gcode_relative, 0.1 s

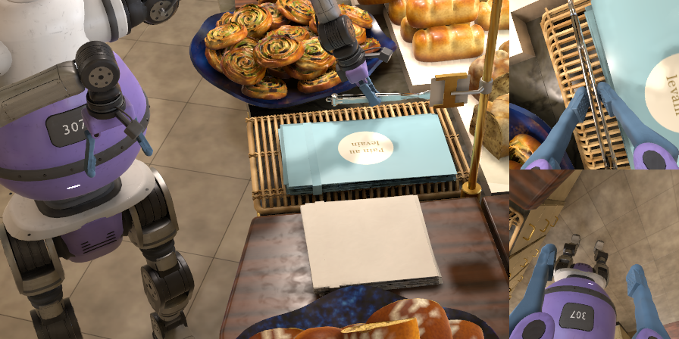R 445 16 305, 0 0 -100, 0 -100 0, 100. L 283 701 75, 19 38 -91, 89 -46 0, 11. Camera 1673 -258 1324, -69 31 -66, 46 88 -7

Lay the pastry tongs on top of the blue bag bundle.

T1 G91 G1 X0.0 Y-0.1 Z0.0
T2 G91 G1 X16.1 Y-17.3 Z0.1 A0.0 B0.1 C-0.5 S0.4
